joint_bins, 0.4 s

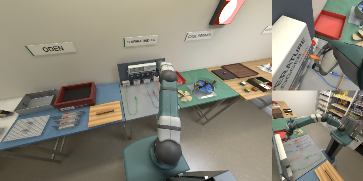R joints 23 59 56 41 84, 769 -260 142, 49 45 -75, -1 -86 -52, 2, tips 17 34 106, 18 57 108, 6 46 62. Torso joints 703. Base. Camera 16 152 794, 65 -18 -74, -26 -97 0

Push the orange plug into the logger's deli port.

127 133 117 134 129 0 129 135 123 130 122 122 128 128 128 128 128 128 128
